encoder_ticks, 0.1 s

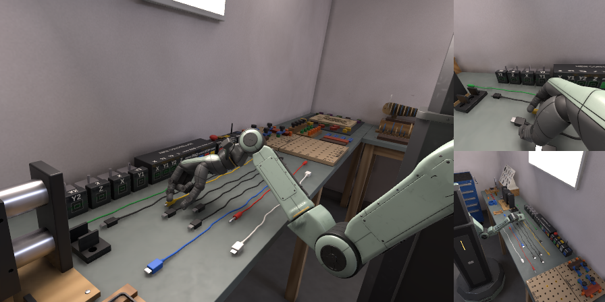R joints 101 22 103 38 -87 14, 146 -603 38, 64 0 -77, 0 -100 0, 20, tips 19 29 149, 20 83 150, 8 52 90, -14 48 80. Torso joints 468. Base. Camera 631 -128 425, -78 -53 -33, -58 81 9
3200,2297,3217,2483,1059,2210,20,19,29,149,20,83,150,8,52,90,-14,48,80,468,0,0,2048

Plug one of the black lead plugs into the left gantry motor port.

3177,2283,3210,2468,1092,2216,20,19,29,149,20,84,150,8,52,90,-14,48,80,468,0,0,2048
